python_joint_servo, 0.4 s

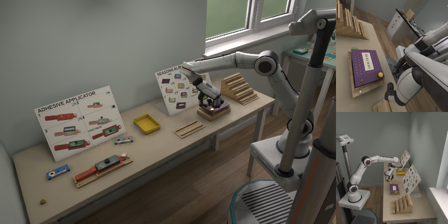R joints -45 30 78 -60 137 114, 440 315 99, -1 1 -100, -51 -86 -1, 18, tips 24 39 155, 24 94 157, 9 62 105, -14 56 94, -30 56 84. Torso joints 378. Base. Camera -716 944 924, 80 -25 -54, -32 -95 -4
arm.servo_j([-0.793, 0.523, 1.370, -1.045, 2.387, 1.992])
arm.gripper.move(0.018)
arm.move_thumb(0.024, 0.039, 0.155)
arm.move_index(0.024, 0.094, 0.157)
arm.move_middle(0.009, 0.062, 0.105)
arm.move_ring(-0.014, 0.056, 0.094)
arm.move_little(-0.030, 0.056, 0.084)
torso.move(0.378)
base.move(0.000, 0.000, 0.000)

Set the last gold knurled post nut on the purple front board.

arm.servo_j([-0.895, 0.464, 1.429, -1.117, 2.312, 1.846])
arm.gripper.move(0.017)
arm.move_middle(0.009, 0.061, 0.105)
